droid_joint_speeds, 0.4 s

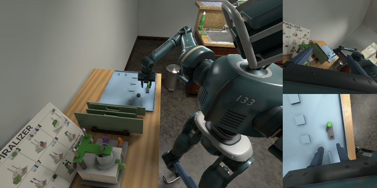R joints 80 127 -105 136 69 -77 -46, 138 -493 87, -9 -17 -98, -85 53 -1, 42. L joints 56 32 -15 88 -58 85 -19, 483 135 423, -7 -99 -10, -91 2 41, 110. Torso joints 459. Base. Camera 537 190 715, -35 -66 -66, -89 46 1

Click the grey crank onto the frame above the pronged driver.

[0.03, 0.10, -0.09, -0.03, -0.04, 0.03, -0.01, 0.62, 0.00, 0.00, 0.00, 0.00, 0.00, 0.00, 0.00, 0.00, 0.001, 0.000, 0.000, 0.000]
